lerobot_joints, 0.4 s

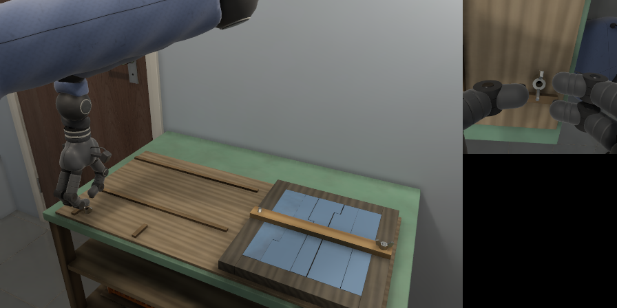R joints 102 14 -114 130 -66 -2 0, 471 27 49, -5 -1 -100, -92 -39 5, 21, tips 0 -22 158, 15 21 160, -15 21 160. Torso joints 640. Base. Camera 133 -842 648, 63 62 -47, 71 -70 1
{"j1.pos": 101.8, "j2.pos": 13.5, "j3.pos": -114.4, "j4.pos": 129.8, "j5.pos": -65.8, "j6.pos": -1.6, "j7.pos": -0.3, "grip.pos": 14, "thumb_x.pos": 0.0, "thumb_y.pos": -22.4, "thumb_z.pos": 158.3, "index_x.pos": 15.2, "index_y.pos": 20.8, "index_z.pos": 159.7, "middle_x.pos": -15.2, "middle_y.pos": 21.0, "middle_z.pos": 159.7, "t1.pos": 640.3, "forward.pos": 0.0, "left.pos": 0.0, "turn_left.pos": 0.0}

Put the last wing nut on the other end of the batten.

{"j1.pos": 100.9, "j2.pos": 13.0, "j3.pos": -115.2, "j4.pos": 129.2, "j5.pos": -65.7, "j6.pos": -2.8, "j7.pos": -2.8, "grip.pos": 14, "thumb_x.pos": 0.0, "thumb_y.pos": -22.2, "thumb_z.pos": 158.8, "index_x.pos": 15.2, "index_y.pos": 20.9, "index_z.pos": 159.6, "middle_x.pos": -15.2, "middle_y.pos": 21.1, "middle_z.pos": 159.6, "t1.pos": 640.2, "forward.pos": 0.0, "left.pos": 0.0, "turn_left.pos": 0.0}
